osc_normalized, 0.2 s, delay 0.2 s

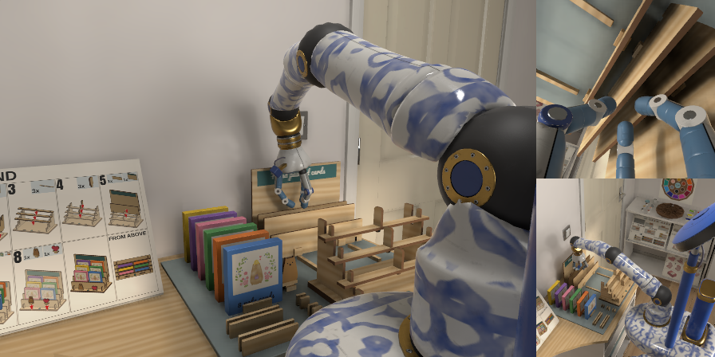R 679 -194 137, 3 -21 -98, 100 4 2, 23, tips 0 -20 146, 16 10 146, -17 9 147. Base. Camera -114 326 382, 86 -47 -19, -48 -88 -1

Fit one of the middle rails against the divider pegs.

[0.000, 0.000, 0.000, 0.000, 0.000, 0.000, 0.68, 0.000, 0.000, 0.000, 0.000, 0.000, 0.000, 0.000, 0.000, 0.000, 0.000, 0.000, 0.000]
